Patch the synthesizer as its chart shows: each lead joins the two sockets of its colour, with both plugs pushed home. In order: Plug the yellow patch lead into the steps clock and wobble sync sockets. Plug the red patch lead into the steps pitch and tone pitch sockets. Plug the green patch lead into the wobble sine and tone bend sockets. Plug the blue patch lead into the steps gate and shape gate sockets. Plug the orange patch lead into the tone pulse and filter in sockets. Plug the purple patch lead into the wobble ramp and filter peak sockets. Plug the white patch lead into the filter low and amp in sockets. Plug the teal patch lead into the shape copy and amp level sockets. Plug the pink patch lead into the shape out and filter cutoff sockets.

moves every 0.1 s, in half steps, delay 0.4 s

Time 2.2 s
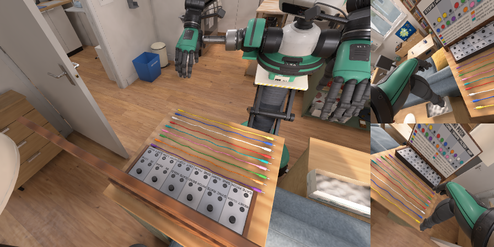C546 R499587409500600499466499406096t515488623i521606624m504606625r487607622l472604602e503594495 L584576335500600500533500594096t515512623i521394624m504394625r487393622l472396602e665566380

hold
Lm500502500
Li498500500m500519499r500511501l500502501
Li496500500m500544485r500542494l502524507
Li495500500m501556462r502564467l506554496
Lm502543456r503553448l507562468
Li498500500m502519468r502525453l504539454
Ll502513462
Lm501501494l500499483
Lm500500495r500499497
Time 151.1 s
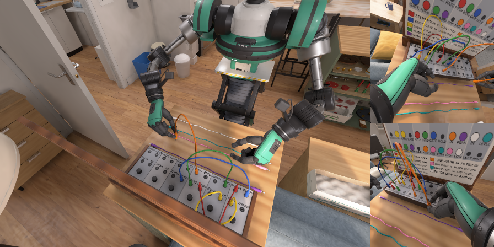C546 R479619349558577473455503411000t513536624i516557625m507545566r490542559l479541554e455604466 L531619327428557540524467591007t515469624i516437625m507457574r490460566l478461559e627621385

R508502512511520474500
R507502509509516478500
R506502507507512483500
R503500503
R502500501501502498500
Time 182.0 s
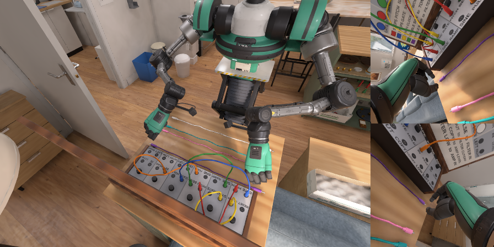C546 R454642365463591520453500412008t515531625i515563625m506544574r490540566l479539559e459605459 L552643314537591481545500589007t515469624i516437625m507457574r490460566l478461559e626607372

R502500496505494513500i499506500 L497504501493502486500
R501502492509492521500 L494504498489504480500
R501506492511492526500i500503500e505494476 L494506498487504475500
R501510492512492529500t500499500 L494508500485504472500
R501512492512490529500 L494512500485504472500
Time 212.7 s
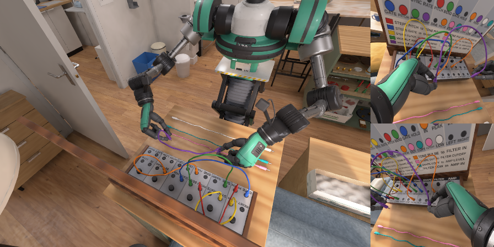C546 R470619345571564472448522418000t513537624i516558625m507544566r490542559l479540554e461609461 L520619324435563543539479590000t513465624i516444626m507455566r490458559l479460554e624614377

R476540449492478520500t502513496i502487496 L483530467476522501500t503487496i502514495m500500498r500499498
R487548469493486512500m500500498 L489540480482516501500i502515495
R496550490 L495546491491510501500t502486496
R497542501498500504500t503513496 L499540502
R499528502t503511496i502490496 L499528502498500499500
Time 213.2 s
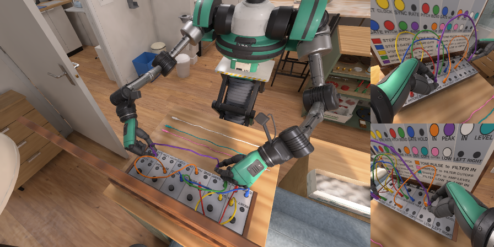C546 R459625329563576483467506406000t512538624i516557626m507545564r490543557l478541552e467597438 L517625312446573542561501579000t514465625i516445626m507455564r490457557l478459552e614609372

Rt503507498i501493498
Rt503506498i501495498m499500501r500500501 L502506501t503484495i503515494m500500499
R500500500m499500502l501500501 L502502501
Ri501494498m500500503r500499502
Rl501499502
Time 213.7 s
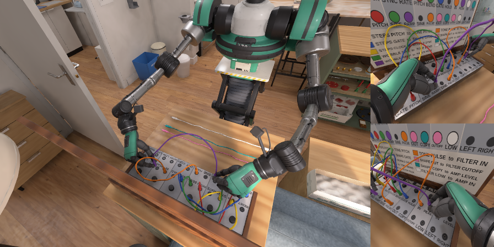C546 R458634328561577483469504405000t512538624i516557626m507545563r490543556l478541551e470598436 L516634311448575541565504576000t514465625i516446626m507455563r490457557l478459551e612610373

hold
hold
R504502502501500503500 L498504499504500495500t502486496i501512496
R506506502502500505500 L498506499508500492500t502490497i500509497
R504508502 L498506499t502491497i500508497m500500501r500500501
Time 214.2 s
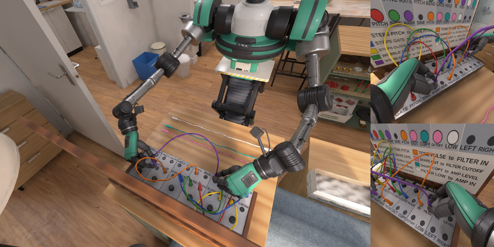C546 R458634327561577483469503405000t513537624i516558626m507545565r490542558l479541553e470598436 L516634311448575541565504576000t514465625i517446626m507455563r490457556l478459551e612610373

R502508501 L500508500503498497500t502492498m500500502l500500501
R502506501 L502508501t502491497m500501503r500501502
R500506500 L502506501500500500500t502489497i502510497m500501502r500500501
R500506500 L502508501t502488497i502511497m500501500r500500499
R500506500 L500510500t502487496i502513496m500500499l501500499
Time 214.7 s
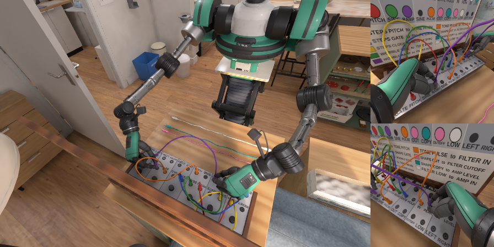C546 R459636328559579484469504405000t513537624i516558626m507545566r490542559l479540553e470599436 L516635311451575543565499576000t513465625i516445626m507455563r490457557l478459551e610609372

Lt502486496i502514495m500499498r500499498
Rt500506498i501493498 Lt502484495i502515494
Rt500507498i501491497l500500499
Rt500509498i501490497m500500499r500501499l500501499
Rt501510497i501490497m500500498r500501498l500501498
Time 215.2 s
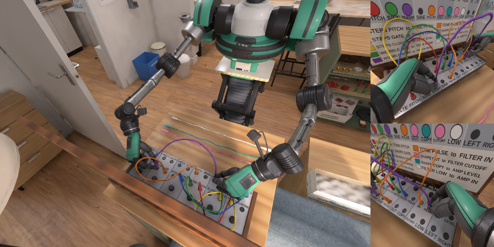C546 R459637328559579483469504405000t514537624i516558626m507545566r490542559l479540553e470599436 L516636311451576543565499576000t514465625i516446626m507456564r490458557l478459552e610608372

Rt502512496i502489496
Rt502513496i502488496m500500498r500501498 L499504502
L500496500
L500492500
R500502500 L500492500t502486496i502513496
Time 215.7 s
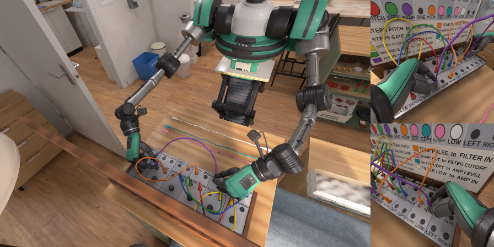C546 R459637328559579483469504405000t513537624i516557626m507545564r490543557l478541552e470599436 L516636311451576543565499576000t515465625i516446626m507454563r490457556l479459551e609608372

Lt502490497i502509497
Lt501491498i501508498m500501501r500500501
Li501509497m500501502r500501501l500500501
Lm500501503r500501502
Lt502489497l500501502
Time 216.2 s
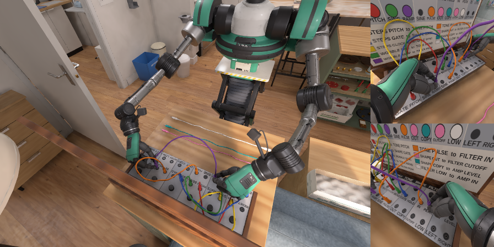C546 R459637328559579484469504405000t513537624i516557626m507545563r490543556l478541551e470599436 L516635311451576543565498576000t514465625i516446626m507455563r490457556l479459551e610608372

hold
hold
L501500498496500498500
L501500498493500497500
L500504500494500498500
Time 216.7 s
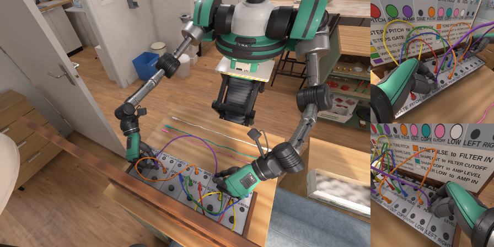C546 R459637328559579484469504405000t513537624i516557626m507545563r490543556l478541551e470599436 L516635311451575543565498576000t514466625i516446626m507456566r490458558l478459553e610608372

L500506500
L500508500
L500508500
L500506500
L500506500t502488497i502510497
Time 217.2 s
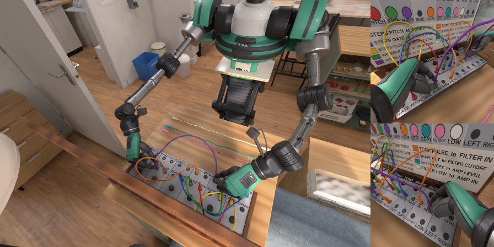C546 R459637328559579484469504405000t513537624i516557626m507545563r490543556l478541551e470599436 L516635311452578540565500576000t514465625i516446626m507456566r490458558l478460553e610608372

Lt502487496i502512496l500499499
Lt502486496i502513496m500500499r500499499
Lt502485496i502515495m500499498r499499498l500499498
Lt502484495i503516494
Lt502483494i503516494
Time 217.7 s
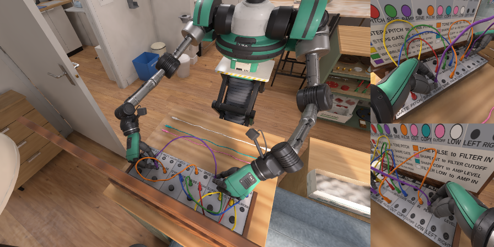C546 R459637328559579484469504405000t513537624i516557626m507545563r490543556l478541551e470599436 L516636311452578540565500576000t514465625i516445626m507456565r490458558l478460553e610609373

Lt502482494m500500499r500500499
L499504502
R500506500 L499508502
R500510500 L499512502
R500512500 L500514500
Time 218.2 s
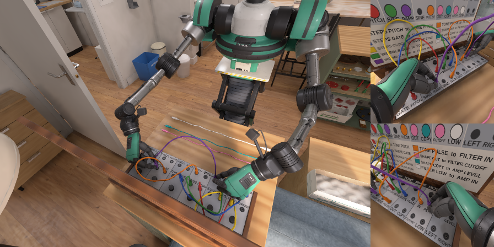C546 R459637328559579484469504405000t513537624i516557626m507545563r490543556l478541551e470599436 L516636311452578540565500576000t514465625i517446626m507455563r489457557l478458551e610609373

R500512500 L500516500
R500514500 L500516500
R501512498 L499518502
hold
hold
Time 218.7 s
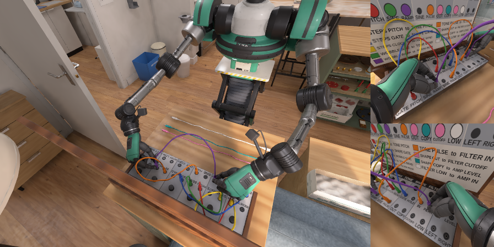C546 R459638328559579483469503405000t513537624i516557626m507545563r490543556l478541551e471599436 L516637311452578540565501576000t515464625i517446626m507454562r490457556l478458551e610609373

hold
hold
R500508500t501512496 L499512502
R499504502495500496500t500506498i501494498 L503506503502500501500t501485495i501514495m500501502r500500501
R499498502489500491500t500499500i500501500 L505498504504500502500t501493498i500505498m500502506r500500503l501501504
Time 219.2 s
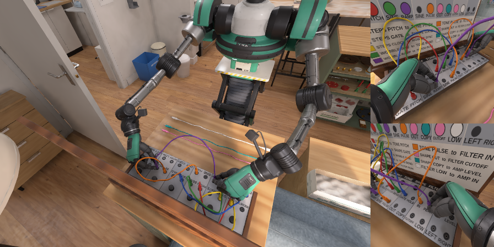C546 R459638328559579483469503405000t513537624i516557626m507545563r490543556l478541551e471599436 L516638311452578540565501576000t515464625i517446626m507454562r490457556l478458551e610609373

R499490502 L503496503t501501499i499495499m499501507r500502508l501502507
R502480501t501499500i500502500 L500496504t501503499i499493499m499502509r500502508l501502507
R504476500t501498500i500502500 L500492506501500503500t501505500i499492499m499501509l500501506
R507482499t500497500i499503500 L497490507m500500508r500501503l500501504
R504490500t500497500 L497494503i500498500m500499506
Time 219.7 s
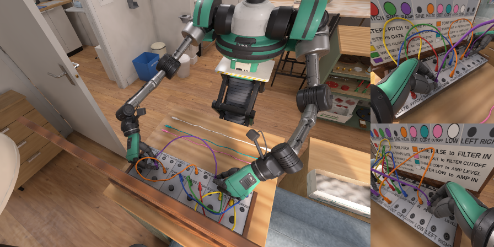C546 R459638328562576480469500405000t513536625i516558626m507545563r490543556l478541551e470601437 L517637311452577541565500576000t514464625i516445626m507456565r490457558l478459553e610609373

Rt501498500m500499504r500498503l500499502 L497498501t500501500l501500500
R498500499r500499503l500498505 Lt500499500
Rm499499508r500498506 Lm500500501l500500499
Rt501500500r500500504
Rr500500504l501500502
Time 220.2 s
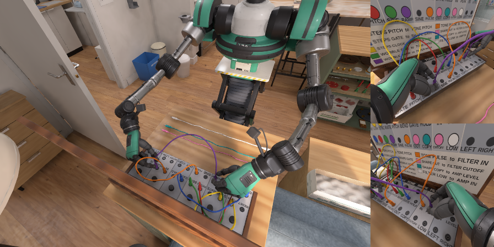C546 R460633328562576479469500405005t513533625i515561626m507545563r490543556l478541551e470601438 L516635312451577542565500576006t515468625i516438625m506456576r490460566l478461561e611609373

Rm500500502r500500502 Lm500500499
Rm500500502r500500502l500500502
Rt500506500i501493500m500500503r500499503l500500503 L500500500t500494500i500504501m500500498
R501502503498500499500 L502500501
Ri501493500 Li500505500
Rt500505500i501494500 L502502501t500494500i501507500
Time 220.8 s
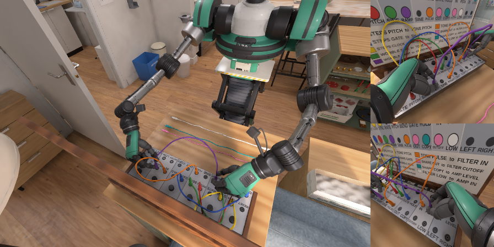C546 R459634328562576479469500405005t515532625i515562626m506543572r490541564l479539557e470601438 L516635312451577542565500576005t515467625i516439625m506456575r490460566l478461560e611609373

R500502500t501504499i501494498l500500499 Lt500496499i501506499
R500504500t501508497i502490496m500500497r500500497l500500498 L500504500t501491497i502511497m500500497r500499498l501499498
R500508500t501513495i502487495l501500497 L500510500t500488497i502514496r500500497
R500512500t501517495i502485495m500500497 L499514502t501485496i502512496m500500497l501500497
R500518500t501517495m500500497r500500497l501501497 L499520502t501483495i502512496m500500497r500500497l501500497
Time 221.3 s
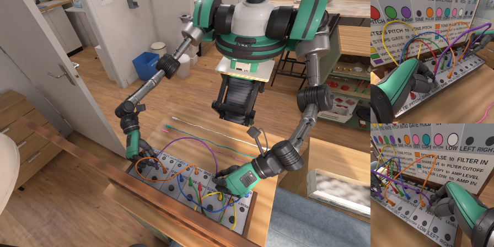C546 R459634328562575478469499405000t515537625i516555627m506543574r490540566l478539560e470601438 L516635312451577542565500576000t515462625i516443627m506456574r490460566l478461560e611609373

R500524500m500500497 L500526500t500482494i502513495m500500497r500500497
R500530500m500500497r500500497l500500498 L498530499i502515494m500500497l500500498
R499534497m500500497r500500497l500500498 L498532499m500500497r500500497l500500498
R499536497 L498534499m500500497l500500498
R496536500m500500497r500501497l500501498 L500530496
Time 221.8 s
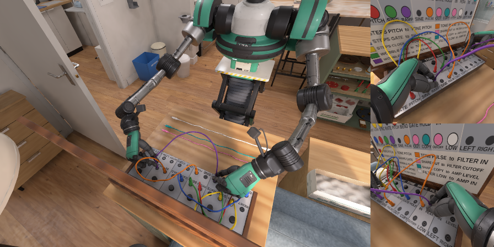C546 R459634328562575478469498405000t516536625i516552626m506543570r490540562l479540556e470601438 L516636312450576541565501576000t516462626i517446626m506456570r490460562l479461556e611609373

Lm500500497r500499498l500499498
R498532504m500500497l500501498 L502526501
Rm500501498r499501498 L501526503
R502532501 L499526502m500500499r500499499l500499499
R502528501 L499522502
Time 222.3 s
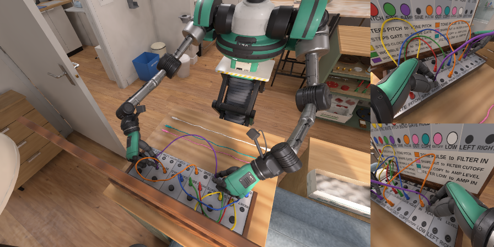C546 R459635327563574477469497405000t517536625i517552626m506543566r491541558l479541553e471601437 L516637312450576541565502576000t517462626i517445626m506455565r490460559l479460553e610610373

R501520503 L500514500
R499516502 L501510498r499499499
hold
hold
hold
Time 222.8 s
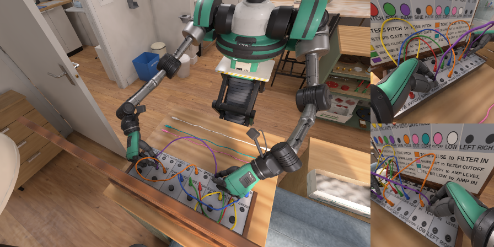C546 R459635327563575477469497405000t517536625i516552626m506544563r490542556l478541551e471601437 L516637312450576541565502576000t517461625i517445626m506454563r490459557l478459551e610610373

R500522500
R500526500
R500528500
R501528498
R498524499
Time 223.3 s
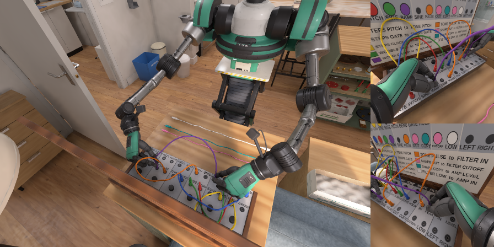C546 R459635327562575478469498405000t517536625i516552626m506544563r490542556l478541551e470601438 L516637312451577542565501576000t516462625i517445626m506454563r490458556l478458551e610610373

R497524501
R498524504
R500524504
R503524503
R505522504
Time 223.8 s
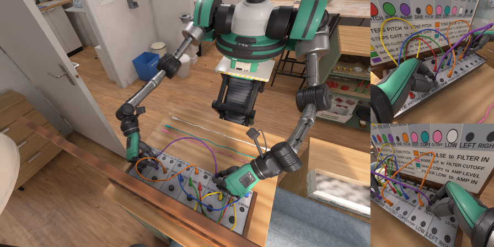C546 R459636327563575478469498405000t517536625i516552626m506544563r490542556l478541551e471601436 L516637312451577541565501576000t516461625i517445626m506454563r490458556l478458551e610610373

R503516503
R501510503
R501508503
hold
hold
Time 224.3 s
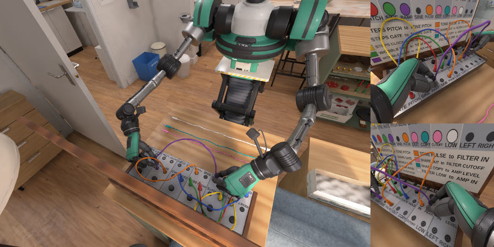C546 R459636327562575477469498405000t517537625i516553626m506544563r490542556l478541551e471601437 L516637312451577542565501576000t516462625i517445626m506454563r490458556l478458551e610610373

hold
R499508502m500501499r500501500 L503510499r500499499
R491504505t500513496i502488496m500500501 L509504495t500486495i502513495m500501501r500499501e512498496
R483494510t499505497i500497498m500499505r500498502l501498502 L519496491t499496498i500504498m500501505r500500503l501502502e518494494
R480478522t499497499i499507500m500499509r500498506l501498506 L528480490t499505499i499495499m500503509r500502508l500501505
R485462535502500501500t499493499i499508499m500501507l500499505 L536460496499498497500t499508499i499494499m500502508r500502505l501502507
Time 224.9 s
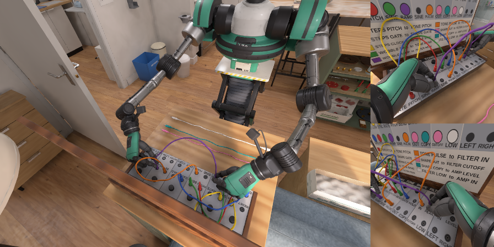C546 R459636327562575478469498405000t516537625i516553626m506544563r490542556l478541551e471601438 L516637312451576542565501576000t516462625i517445626m506454563r490458556l478458551e610610373

R511456557502500505500m500500503l500499503e464520567 L537448526495498496500i498491500m500500506l500501506
R531460576503500508500m500500502r500500502l500500502e460530592 L537446552493498491500i499495500m500500502r500500502l500501504
R541472590504500510500r500500502e463526600 L541458562490496483500m500500502l500500502
R537482593507502514500m500500502r500500502l500500502 L546476562486496477500r500500502
R534488590509502519500r500500502 L548490550483496473500r500500502
